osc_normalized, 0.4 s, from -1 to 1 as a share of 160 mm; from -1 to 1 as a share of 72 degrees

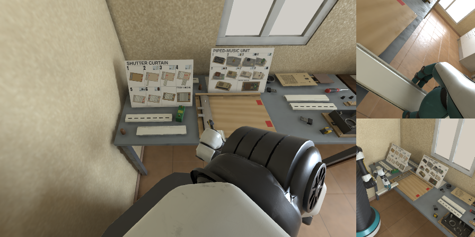R 100 -431 808, -4 2 -100, -66 -75 1, 54, tips 15 12 124, 24 81 125, 6 81 125, -10 43 56, -22 42 51. Base. Head -42 54. Camera 43 -54 1542, 44 -39 -81, -67 -74 0

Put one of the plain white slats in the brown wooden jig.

[0.149, -0.125, 0.004, -0.004, -0.007, 0.000, 0.20, -0.003, 0.064, -0.018, -0.006, -0.029, -0.002, 0.002, -0.027, -0.008, 0.000, 0.000, 0.000, 0.000, 0.000, 0.000, 0.000, 0.000, 0.000, 0.000, 0.000]
